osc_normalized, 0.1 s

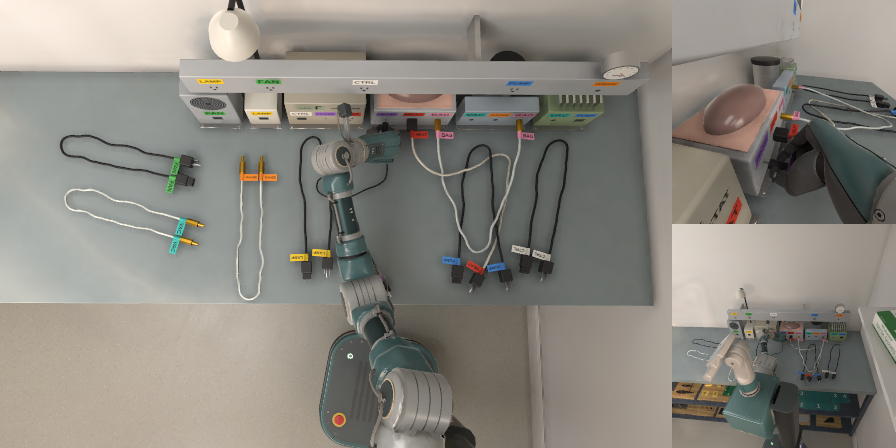R 170 -737 892, -4 -58 -82, -99 -7 10, 4, tips 19 31 124, 16 56 126, 7 45 62, -10 43 56, -22 42 51. Base. Camera 224 -318 2125, 2 -13 -99, -98 -18 0

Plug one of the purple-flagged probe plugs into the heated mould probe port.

[0.001, -0.007, 0.001, -0.014, -0.003, 0.014, 1.00, 0.000, 0.000, 0.000, 0.000, 0.000, 0.000, 0.000, 0.000, 0.000, 0.000, 0.000, 0.000, 0.000, 0.000, 0.000, 0.000, 0.000, 0.000]
